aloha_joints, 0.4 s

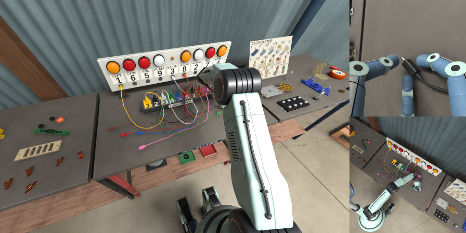R joints 15 45 68 -45 77 -57, 491 -322 21, -36 -65 -67, 33 59 -74, 29, tips 0 -22 147, 20 11 146, -20 11 147. Torso joints 160. Base. Head -18 50. Camera 54 186 567, 61 -20 -76, -31 -95 0
[0.258, 0.778, 1.185, -0.779, 1.338, -0.994, 0.21, 0.000, -0.022, 0.147, 0.020, 0.011, 0.146, -0.020, 0.011, 0.147, 0.160, 0.000, 0.000, 0.000, -0.319, 0.867]

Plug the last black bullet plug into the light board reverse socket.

[0.260, 0.784, 1.185, -0.781, 1.332, -0.991, 0.07, 0.000, -0.010, 0.147, 0.010, 0.006, 0.146, -0.010, 0.006, 0.147, 0.160, 0.000, 0.000, 0.000, -0.317, 0.866]
